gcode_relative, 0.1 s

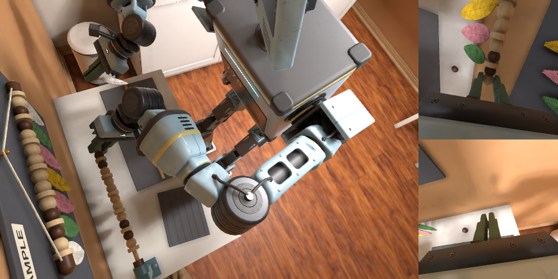R 506 -242 214, 78 -6 -62, -8 -100 -1, 5. L 572 -21 220, 64 -5 -77, 76 -8 64, 23. Base. Camera 549 265 919, -34 -22 -92, -84 51 19

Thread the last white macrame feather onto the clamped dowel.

T1 G91 G1 X0.0 Y0.0 Z0.0 A0.0 B0.0 C0.0 S0.0
T2 G91 G1 X0.2 Y2.4 Z0.0 A0.0 B0.0 C0.0 S0.0
